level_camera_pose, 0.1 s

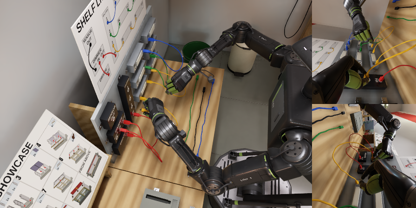R 11 916 762, -72 68 14, -33 -16 -93, 0, tips 16 37 122, 17 56 123, 6 44 73, -10 41 65, -21 39 59. L -85 880 623, -63 68 37, -26 27 -93, 1, tips 15 -35 125, 16 -57 126, 7 -45 62, -10 -43 55, -22 -42 51. Base. Camera 1066, -4 80 60, 100 5 0
R503729440428568514467484407000t500500500i500500500m500500500r500500500l500500500 L479720406437568537474527407001t500500500i500500500m500500500r500500500l500500500 B500500500

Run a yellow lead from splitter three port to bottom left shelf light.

R510727443427566515462478410006t500494502i499508502m500500501r500500501l500500501 L476724412437568537473525407000t502481493i504519492l501500500
